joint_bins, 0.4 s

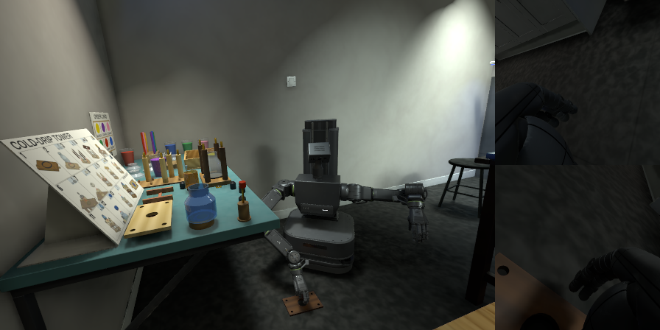R joints 77 23 -126 95 22 -36 88, 474 -28 60, -4 1 -100, 84 54 -3, 43, tips 13 12 104, 20 67 105, 5 67 105, -8 34 56, -18 33 50. L joints -65 70 93 126 88 -81 16, 353 445 435, 0 0 -100, -100 0 0, 81, tips 13 10 103, 18 -89 104, 3 -90 105, -11 -90 102, -24 -88 86. Torso joints 51. Base. Camera 1465 147 1032, -89 -39 -24, -39 92 -7

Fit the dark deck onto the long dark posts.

125 126 128 124 124 130 125 137 128 128 128 128 128 128 128 128 128 128 128 128 128 128 128 128 128 128 128 128 128 128 255 128 128 128 128 128 128 128 128 128 128 128 128 128 128 128 128 128 128 128
